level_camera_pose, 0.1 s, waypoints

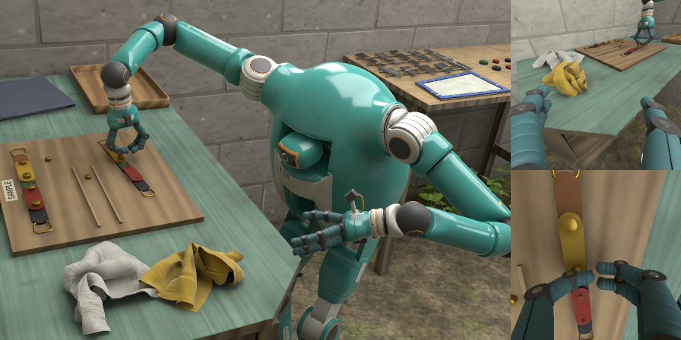R -283 805 1537, 14 99 8, 83 -16 54, 1, tips 0 -10 130, 12 8 131, -12 8 131. L 174 746 1119, -92 33 19, 23 8 97, 126, tips 0 75 145, 12 -74 147, -12 -74 147. Base. Camera 850, 4 48 88, 100 -9 0
R429701634514599508583484554001t500500500i500500500m500500500 L543686530408533519523508597126t500500500i500500500m500500500 B500500500

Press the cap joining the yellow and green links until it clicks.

R429702634515598508582483554001t500503500i500496500m500496500
